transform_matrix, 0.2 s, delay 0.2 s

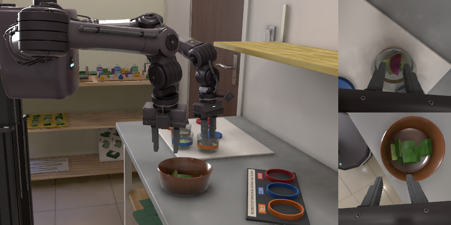R 438 -273 135, 3 18 -98, 98 -18 0, 42. L 588 50 66, 6 -6 -100, -71 -70 0, 31. Base. Camera 435 -1265 490, 1 97 -25, 100 0 2
right matrix: 0.177 0.984 0.030 0.438 0.966 -0.180 0.185 -0.273 0.187 -0.003 -0.982 0.135; gripper: 0.042
left matrix: 0.699 -0.713 0.058 0.588 -0.710 -0.702 -0.059 0.050 0.083 0.000 -0.997 0.066; gripper: 0.031
base: 0.000 0.000 0.000

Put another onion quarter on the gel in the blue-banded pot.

right matrix: 0.177 0.984 0.031 0.438 0.966 -0.180 0.183 -0.273 0.186 -0.003 -0.983 0.135
left matrix: 0.791 -0.609 0.046 0.574 -0.608 -0.793 -0.048 0.113 0.066 0.010 -0.998 0.106; gripper: 0.040
